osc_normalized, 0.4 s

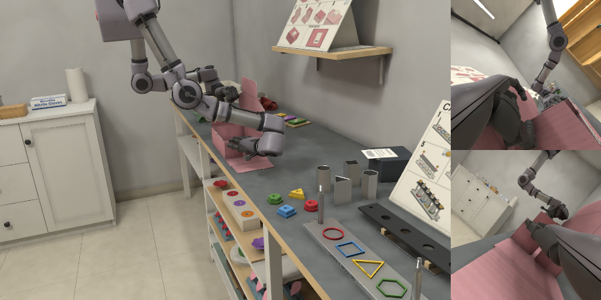R 352 -164 799, -10 50 -86, -22 83 51, 28, tips 56 104 74, 30 142 98, 5 153 102, -20 145 98, -45 124 84. L 360 62 956, 15 -69 -71, -15 69 -71, 24, tips 16 -20 108, 23 -75 110, 5 -44 74, -11 -40 66, -27 -38 59. Base. Camera 49 -1466 1318, 17 93 -33, 98 -21 -8

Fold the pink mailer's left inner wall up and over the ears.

[0.000, 0.000, 0.000, 0.000, 0.000, 0.000, 0.45, 0.000, 0.000, 0.000, 0.005, 0.004, -0.003, 0.000, 0.000, 0.000, 0.000, 0.000, 0.000, 0.001, -0.015, 0.017, -0.003, 0.296, 0.086, 0.031, 0.002, -0.014, 0.52, 0.000, 0.000, 0.000, 0.000, 0.000, 0.000, 0.000, 0.000, 0.000, 0.000, 0.000, 0.000, 0.000, 0.000, 0.000, 0.000, 0.000, 0.000]
